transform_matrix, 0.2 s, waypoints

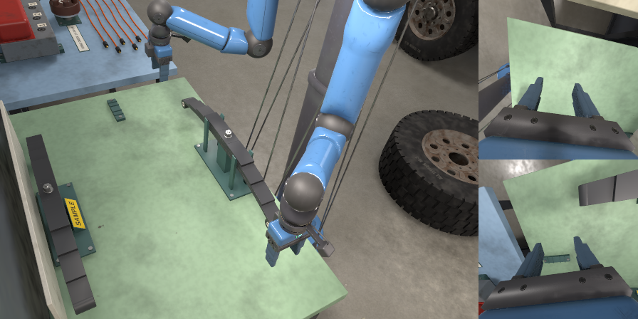R 339 -359 1008, 0 -11 -99, 1 99 -11, 60. L 350 411 992, 0 1 -100, 100 0 0, 58. Base. Camera 747 729 1775, -41 -57 -71, -86 50 10
right matrix: -1.000 0.011 -0.001 0.339 0.011 0.994 -0.109 -0.359 0.000 -0.109 -0.994 1.008; gripper: 0.060
left matrix: -0.002 1.000 -0.004 0.350 1.000 0.002 0.006 0.411 0.006 -0.004 -1.000 0.992; gripper: 0.058
base: 0.000 0.000 0.000

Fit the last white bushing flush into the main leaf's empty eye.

done
